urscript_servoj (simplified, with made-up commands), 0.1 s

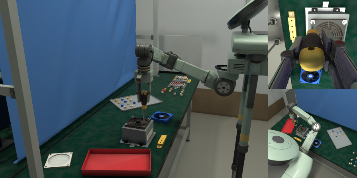R joints 8 108 -72 90 -71 107 -2, 616 324 267, 0 0 -100, 100 -2 0, 30. Torso joints 606. Base. Camera 257 1463 712, 32 -89 -31, -94 -33 -2
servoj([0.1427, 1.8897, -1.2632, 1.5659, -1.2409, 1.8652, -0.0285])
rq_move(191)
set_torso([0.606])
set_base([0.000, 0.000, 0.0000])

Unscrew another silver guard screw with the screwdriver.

servoj([0.1471, 1.8935, -1.2635, 1.5680, -1.2366, 1.8624, -0.5620])
rq_move(210)
set_torso([0.604])
set_base([0.000, 0.000, -0.0001])
